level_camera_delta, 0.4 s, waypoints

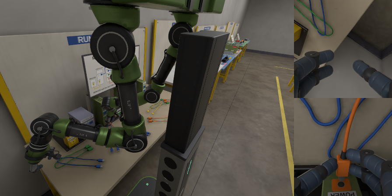R -268 788 929, -18 98 -4, -44 -11 -89, 10, tips 0 -14 144, 12 12 146, -12 13 146. L -441 596 423, -28 91 31, -19 26 -95, 26, tips 0 22 146, 12 -21 146, -12 -21 146. Base. Camera 843, 2 50 87, 100 -5 0

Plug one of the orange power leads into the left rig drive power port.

R486499510499500500490t500513495i500488496m500488495 L500500500t500500500 B500500500
